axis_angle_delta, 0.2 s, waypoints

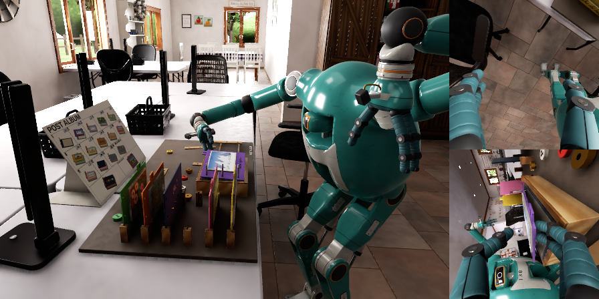R 469 -218 854, 4 98 -20, -8 -19 -98, 35, tips 0 -26 145, 12 25 146, -12 26 146. L 319 424 1053, 0 0 -100, 0 -100 0, 126, tips 0 75 145, 12 -74 147, -12 -74 147. Base. Camera 826 863 1275, -33 -87 -35, -94 35 1

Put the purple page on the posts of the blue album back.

right position: -0.2 -1.1 -0.1; rotation: 0.81 0.58 0.10 0.1; gripper: 3.6; thumb: 0.0 0.0 0.0; index: 0.0 0.5 0.1; middle: 0.0 -0.1 0.0
left position: 0.0 0.0 0.0; rotation: -0.34 0.18 0.92 0.1
base: 0.0 -0.1 0.0
